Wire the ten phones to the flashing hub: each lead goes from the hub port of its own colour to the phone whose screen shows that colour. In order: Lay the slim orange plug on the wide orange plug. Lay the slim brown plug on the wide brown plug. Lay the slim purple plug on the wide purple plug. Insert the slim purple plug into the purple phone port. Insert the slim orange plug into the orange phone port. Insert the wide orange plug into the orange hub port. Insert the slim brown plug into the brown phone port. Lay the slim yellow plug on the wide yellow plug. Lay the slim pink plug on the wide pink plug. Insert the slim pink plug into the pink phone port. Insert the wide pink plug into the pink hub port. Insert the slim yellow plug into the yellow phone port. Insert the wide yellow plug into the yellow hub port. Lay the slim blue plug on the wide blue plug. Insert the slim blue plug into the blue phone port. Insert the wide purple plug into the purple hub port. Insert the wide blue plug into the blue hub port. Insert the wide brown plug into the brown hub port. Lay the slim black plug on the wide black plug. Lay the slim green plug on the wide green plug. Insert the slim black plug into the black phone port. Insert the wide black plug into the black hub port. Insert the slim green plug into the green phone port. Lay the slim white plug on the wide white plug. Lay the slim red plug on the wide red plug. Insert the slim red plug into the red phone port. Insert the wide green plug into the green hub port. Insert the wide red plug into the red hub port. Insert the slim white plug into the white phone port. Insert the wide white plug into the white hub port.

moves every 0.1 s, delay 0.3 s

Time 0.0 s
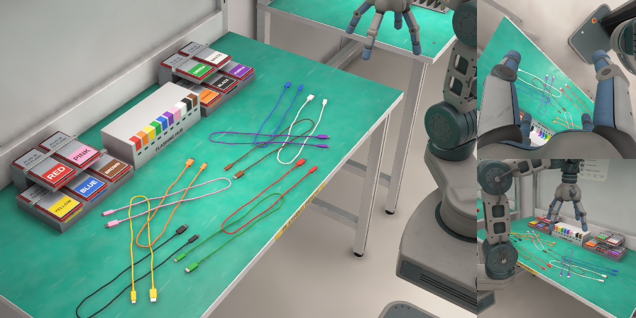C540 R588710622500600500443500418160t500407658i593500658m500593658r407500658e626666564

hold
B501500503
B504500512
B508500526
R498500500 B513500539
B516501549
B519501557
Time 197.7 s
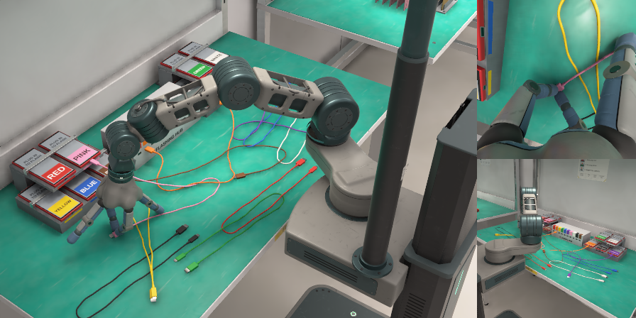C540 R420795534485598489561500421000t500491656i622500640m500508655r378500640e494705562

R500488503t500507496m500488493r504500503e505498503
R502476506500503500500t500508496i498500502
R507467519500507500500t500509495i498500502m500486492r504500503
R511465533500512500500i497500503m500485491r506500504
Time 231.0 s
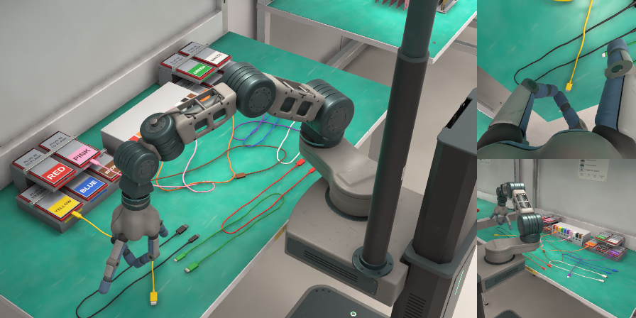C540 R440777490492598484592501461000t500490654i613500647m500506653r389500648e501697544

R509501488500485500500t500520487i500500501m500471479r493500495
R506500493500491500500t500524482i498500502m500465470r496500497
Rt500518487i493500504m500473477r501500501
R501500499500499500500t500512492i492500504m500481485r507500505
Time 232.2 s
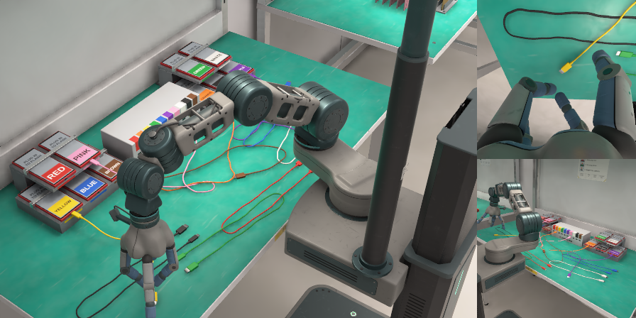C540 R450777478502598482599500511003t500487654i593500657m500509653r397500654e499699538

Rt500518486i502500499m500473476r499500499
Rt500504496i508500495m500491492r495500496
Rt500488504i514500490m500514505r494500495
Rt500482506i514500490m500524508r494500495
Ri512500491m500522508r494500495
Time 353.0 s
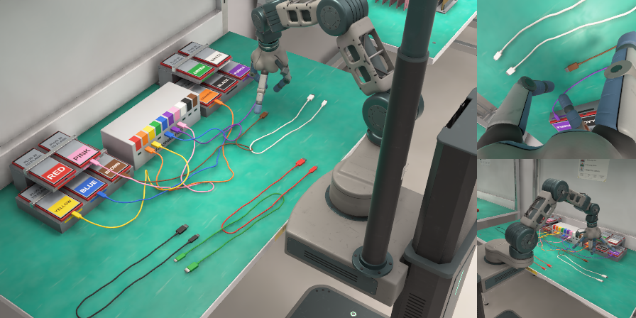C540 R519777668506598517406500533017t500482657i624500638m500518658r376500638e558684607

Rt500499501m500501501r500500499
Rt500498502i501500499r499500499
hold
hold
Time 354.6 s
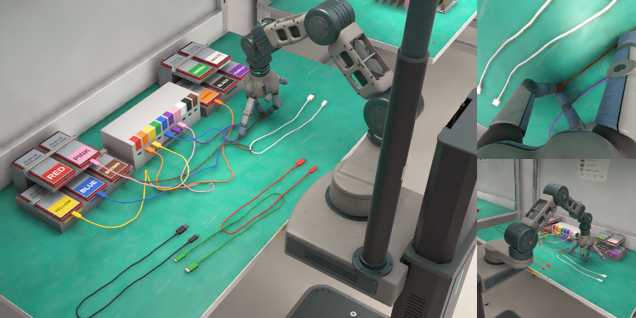C540 R514794659510598515416500555006t500487657i624500638m500513658r376500638e550690608

Rt500505500
hold
Rt500505497i499500501m500491496r501500501
Rt500505496i496500503m500489495r504500503
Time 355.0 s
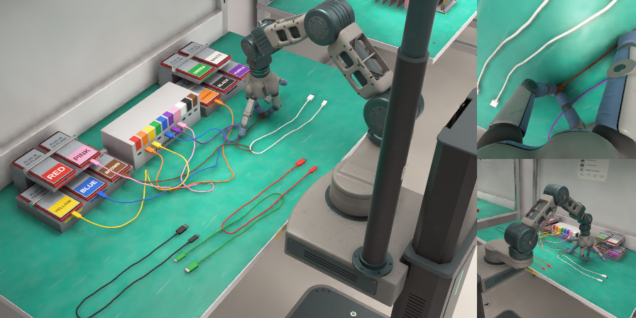C540 R514795660510598515416500554006t500487657i624500638m500513657r376500638e551691608

Rt500505497i494500505m500488495r505500505
R500501500t500504498i494500506m500491496r506500505
Rt500505498i495500504m500490495r505500504
Rt500506497i494500505m500489494
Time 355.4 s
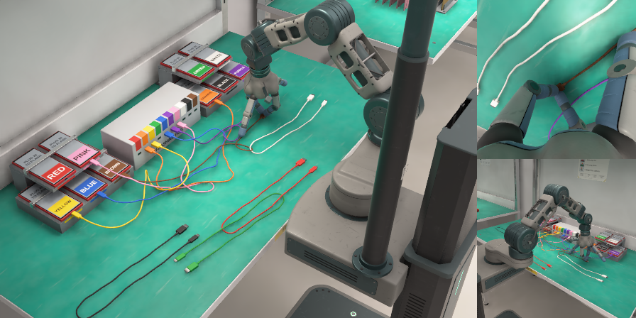C540 R514795660510598515416500554000t500492656i624500638m500508656r378500640e551691608

Rt500507496i496500503m500488493r503500502
Rt500508496i496500503m500486492r503500502
Rt500508495i493500505m500485491r503500502
hold
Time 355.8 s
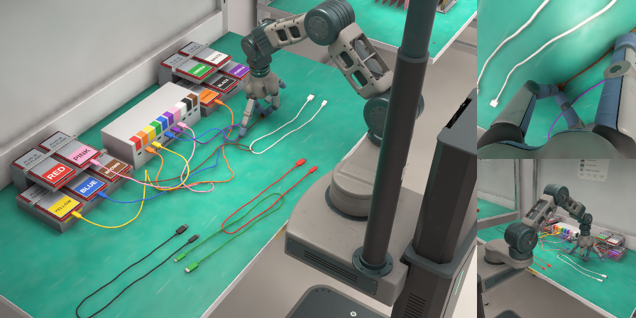C540 R514795659509598515416500554000t500492656i622500640m500508656r383500644e551691608

Rt500510494i494500505m500483489r502500502
Rt500511494i496500504m500482489
Rt500512493i495500504m500481488r502500502
Ri493500505m500480487r502500501
Rt500513492i493500505m500479486r501500500
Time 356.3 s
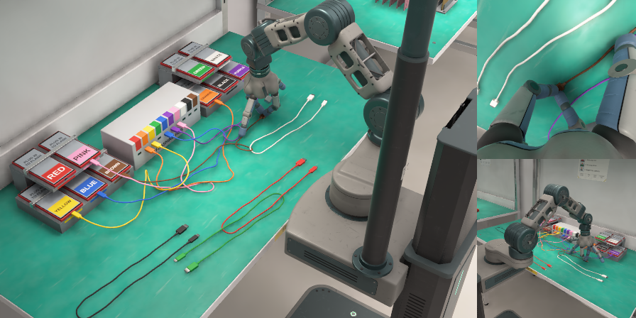C540 R514795659509598515416500554000t500492656i622500640m500508656r387500647e551691608

Rt500514492m500478485r501500500
Rt500514491i495500504m500477484r502500501
Rt500515490m500476483
R501499500t500516490i494500505m500475482r502500502
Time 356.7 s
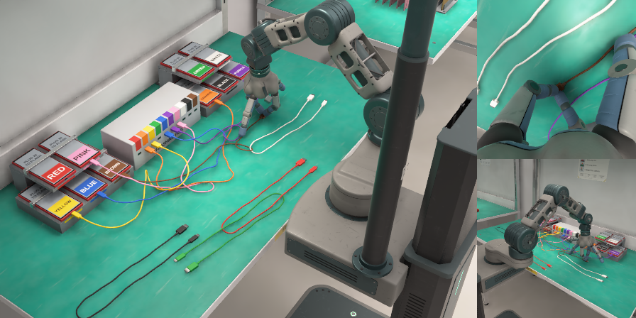C540 R514795659509598515416500554000t500492656i621500640m500508656r389500648e551691608

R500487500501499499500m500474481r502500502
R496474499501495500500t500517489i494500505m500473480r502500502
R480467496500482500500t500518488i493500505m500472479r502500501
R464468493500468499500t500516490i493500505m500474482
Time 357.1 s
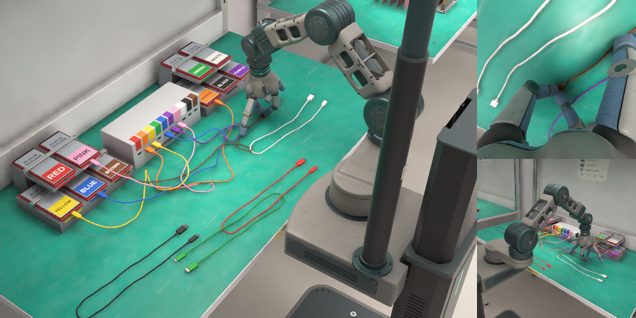C540 R514794659510598515416500554000t500492656i619500642m500508656r391500650e551690608

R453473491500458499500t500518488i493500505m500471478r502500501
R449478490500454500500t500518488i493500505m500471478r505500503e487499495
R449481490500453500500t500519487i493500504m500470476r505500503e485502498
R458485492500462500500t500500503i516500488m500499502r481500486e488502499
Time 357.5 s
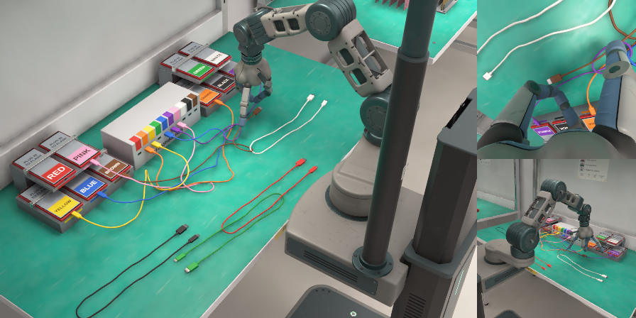C540 R506782658506598517405500531000t500493655i612500647m500506655r393500651e551685604

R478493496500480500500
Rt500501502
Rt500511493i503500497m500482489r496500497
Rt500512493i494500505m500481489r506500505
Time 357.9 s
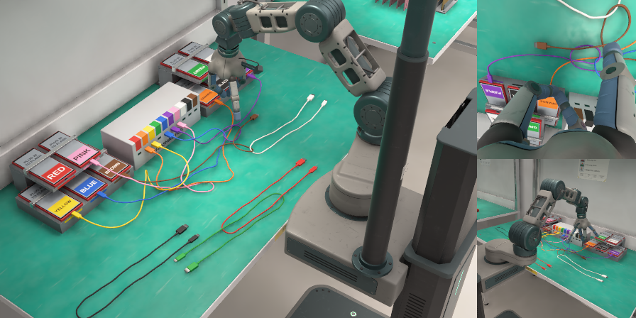C540 R484774653494598517406500465000t500492657i614500647m500508657r387500647e544685603

R500500500500500500500t500506497m500489495
Rt500502499i494500505m500495497r506500505
Rt500500499i498500502m500498498r502500502
Rt500492500i503500497m500507499r497500497
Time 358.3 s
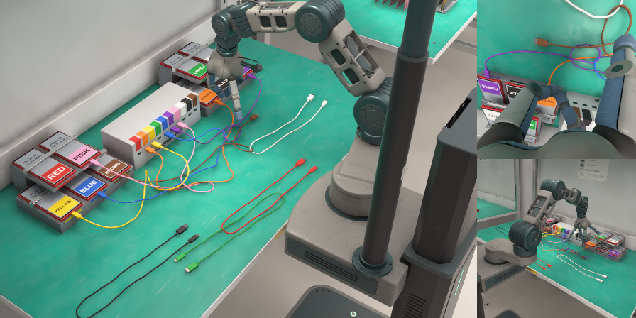C540 R484774653494598517407500464000t500493657i621500641m500507658r379500641e544686603

Rt500486500i508500493m500515500r493500494
Rt500486500m500515500
Rr495500496
Rt500497500
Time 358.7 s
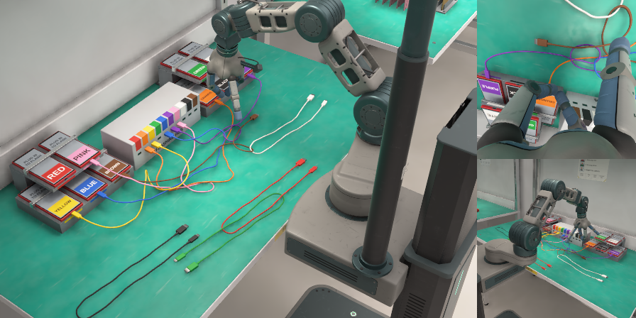C540 R484774653494598517407500463003t500488657i618500644m500510657r382500643e544686603

Ri501500499
hold
R501495499t500501500m500499500
R504489497
R509485494499500499500
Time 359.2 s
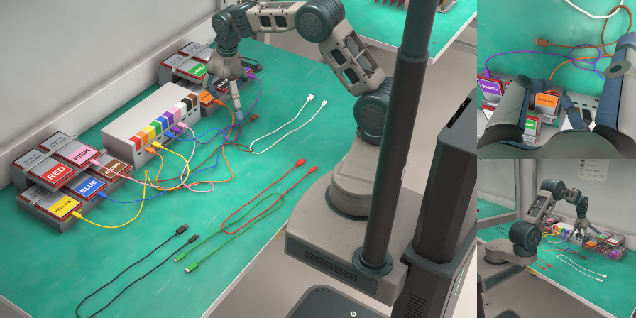C540 R484774653494598517407500464027t500477657i623500639m500523658r376500639e544686603

R514486491497500499500
R518490487495500498500
R524494484492500497500
R525496483491500497500
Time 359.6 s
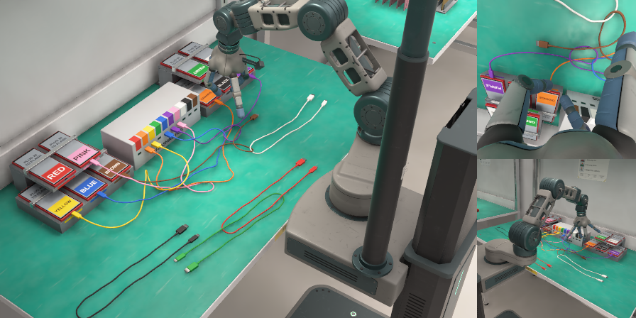C540 R485770652494598517407500463026t500478657i624500639m500523657r376500638e546683602

R524497484492500497500
R518498488494500498500
R511500492495500498500
R506500496
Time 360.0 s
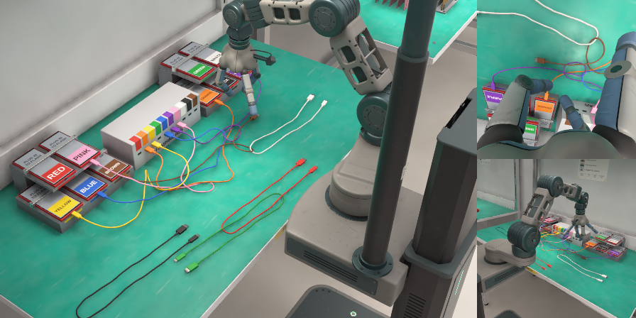C540 R495766646497600507407500463025t500478657i624500639m500522657r376500638e553680600

hold
hold
R500500500
hold
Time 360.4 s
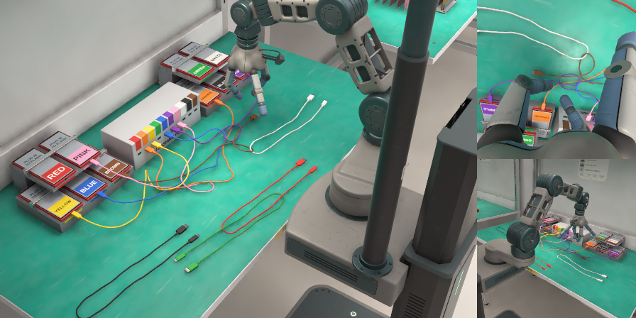C540 R501766642500600500407500463025t500478657i624500639m500522657r376500638e556679600

hold
R503503507501509501500t500505500m500495500
R507508514503519501500
R511512522505529501500t500505500m500495500
R512514527507535500500t500505500m500495500e499509505
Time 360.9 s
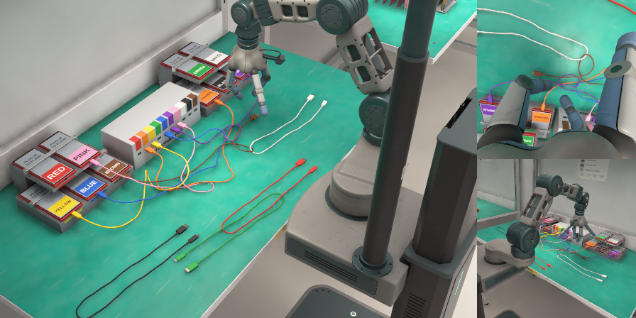C540 R501766642500600500407500463025t500478657i624500639m500522657r376500638e556679600

R513516530508539499500t500505500m500495500
R513517530508540498500t500508496i499500501m500488494r501500501
R510514524507533498500t500501499i500500499m500498499r500500499
R507510518505524498500t500508496i499500501m500487493r502500501
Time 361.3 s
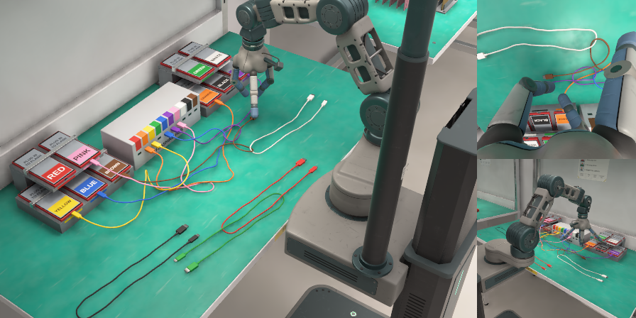C540 R505771650500600507400500502014t500484658i624500639m500517658r376500638e556680602

R505505511503515499500t500513493i494500505m500480488r506500505
R502503506502508499500t500516490i493500506m500477484r507500505
R501502503501504499500t500496502i502500498m500505503r498500499
Rt500494503m500508504
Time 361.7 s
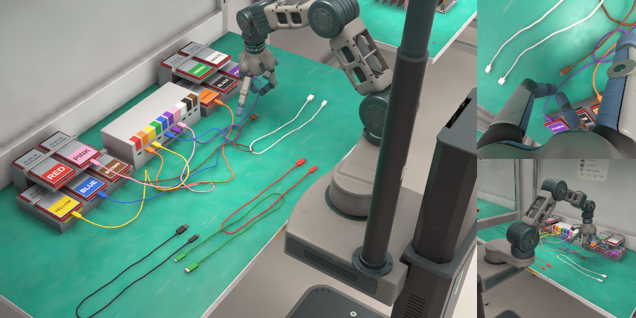C540 R510776661508599514413500549000t500490655i623500639m500508654r377500639e552684606

Rt500494503m500508504r495500496
Rr498500498
Rt500499501m500502501
hold
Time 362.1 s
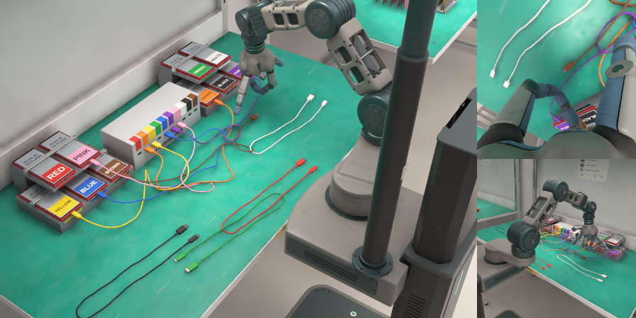C540 R511777663510598515417500556000t500490655i620500641m500507654r380500641e550685607

Rt500501500
Rm500499500
R500502499
R497514495501500500500
R495526491
R492531489
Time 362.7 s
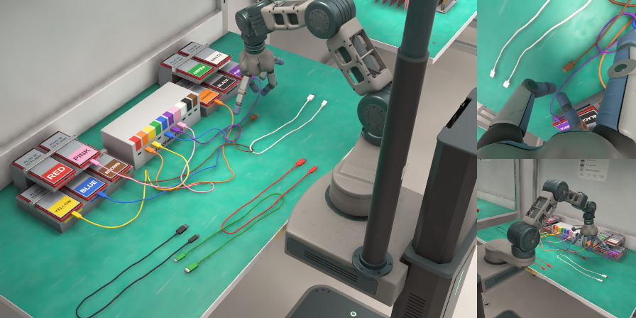C540 R511777663510598515417500556008t500487658i624500638m500513657r376500638e550685607

R492529488500499500500
R494523489
R495516492e496509499
R498511496
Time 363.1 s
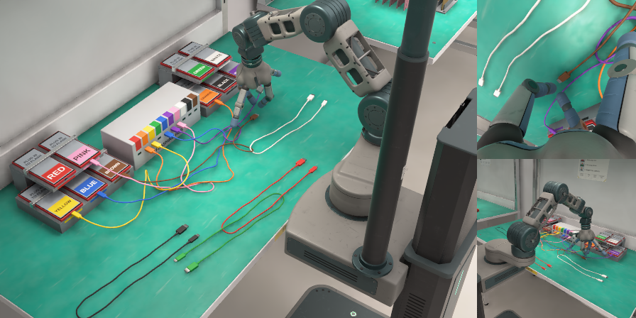C540 R508788659511598516417500556007t500487658i624500638m500513657r376500638e548688607

R500506499
hold
R500501500
hold
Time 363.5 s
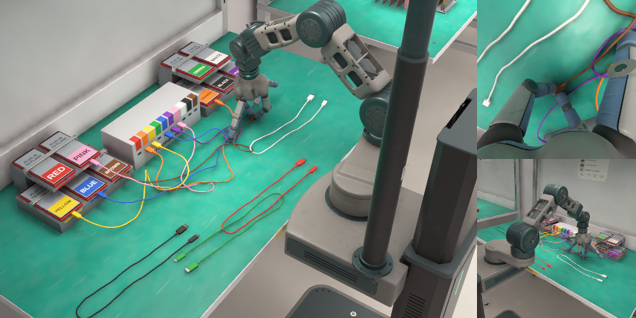C540 R507795656510598516417500555007t500487658i624500638m500513657r376500638e545691607

hold
Rt500505500m500496500
hold
Rt500499500m500495500
Rt500499499m500494500
Rt500514493i498500502m500481489r501500501
Rt500527484i494500505m500467474r504500504
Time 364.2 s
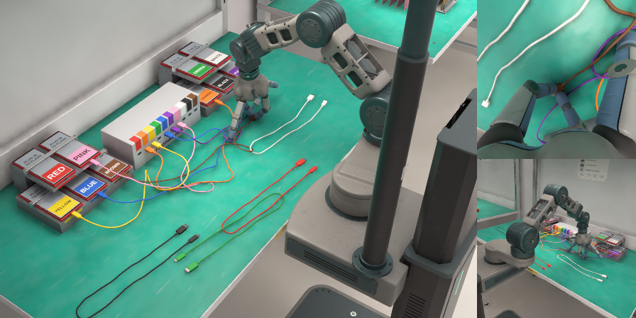C540 R507795656510598516416500555004t500488658i624500638m500512658r376500638e545691607

Rt500532477i493500506m500459460r507500506
Ri493500505r507500506
Ri493500505r507500505
Ri493500505r507500505
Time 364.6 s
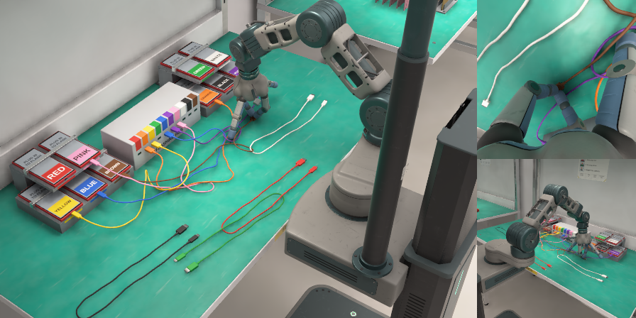C540 R507794656510598516416500555000t500492657i622500640m500508657r377500639e546691607

Ri493500505r507500505
R500500501500500500500i493500505r507500505
R498489500500498500500i493500505r507500505
R494477499501493500500
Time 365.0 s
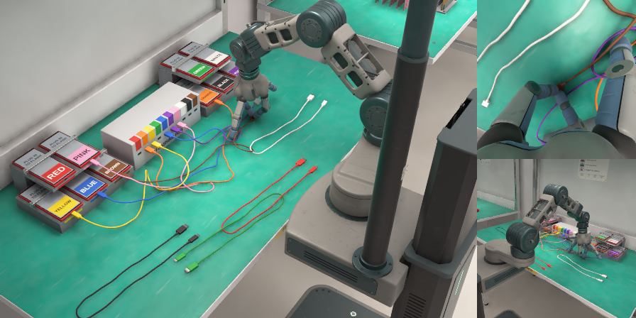C540 R507794656510598516416500555000t500492657i616500644m500508657r386500647e546691607

R480471496501479500500t500526482i493500505m500463468
R467472494500465499500t500521486i493500504m500469476
R460475494500458499500t500522485i493500504m500468474r499500499
R458477494500456500500t500525483i492500504m500464470r498500499
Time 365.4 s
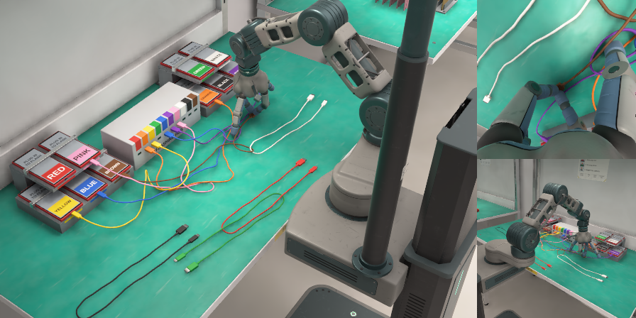C540 R506791656509598515415500553000t500492657i611500648m500508657r393500652e547689606

R459479493500455500500t500528480i493500504m500461465r499500499e490500499
R458479493500454500500t500530477m500458460e489502501
R457479493500454500500e487504503
R458480495500456500500r502500501
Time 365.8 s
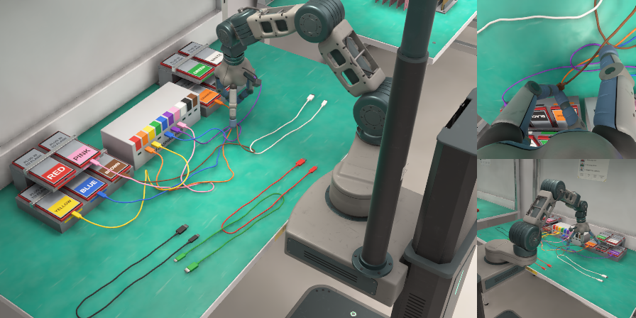C540 R490779653499598518400500496000t500492657i602500653m500508657r394500652e543685603

R461486499500464500500r504500502
R465492503500473501500
R474499506500485501500
R483502508r504500502
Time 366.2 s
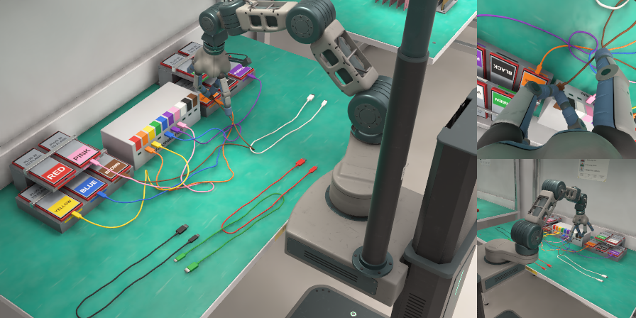C540 R471770650489598514424500435000t500492656i598500656m500508657r394500652e538687604

R491503507500499500500t500528479m500460463r504500502
R495502504t500524484i498500500m500466472r505500502
Rt500519489i497500501m500473480r506500503
R499500500t500515492i497500501m500478485
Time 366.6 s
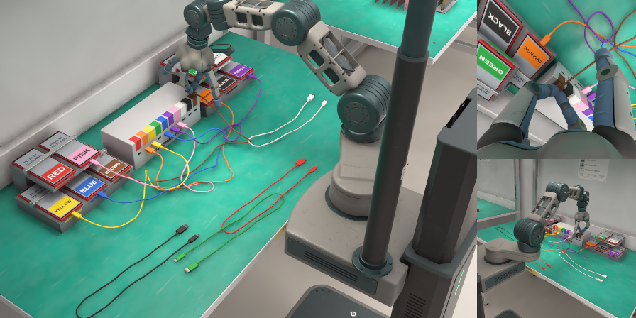C540 R460768652485598510443500418000t500492656i597500656m500508657r398500654e530691608

Ri499500500r503500501
R500500500i501500500r500500499
hold
R501504500500500501500
